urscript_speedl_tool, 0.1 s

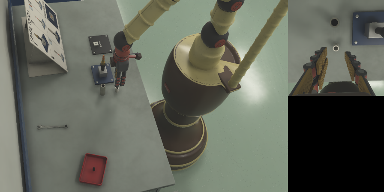R 65 1324 924, 0 100 0, -28 0 96, 40. Base. Camera 1432, 12 84 53, 99 -14 0

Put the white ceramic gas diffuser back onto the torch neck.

speedl(in_tool([0.000, 0.000, 0.000, 0.00, 0.00, 0.00]), a=5)
rq_move(178)
set_base([0.000, 0.000, 0.00])
